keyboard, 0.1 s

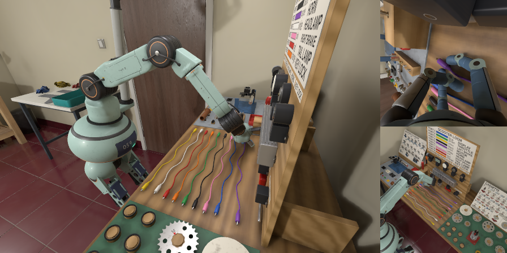R 267 471 713, 49 69 53, -49 72 -49, 27, tips 0 29 103, 17 5 142, -17 5 142. Base. Camera 1305, -2 48 88, 100 4 0

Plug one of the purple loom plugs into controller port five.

> x19 index -13 -5 -11 middle 13 -4 -11
